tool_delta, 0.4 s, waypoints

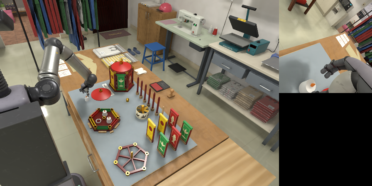R -350 854 1020, 0 100 0, -67 0 74, 39, tips 12 13 105, 20 65 106, 5 65 106, -8 34 55. Base. Camera 931, 3 63 78, 100 -5 0

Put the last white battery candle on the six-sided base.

R501498528500500500489t501506500i500494500m500495500r500500500 B500500500
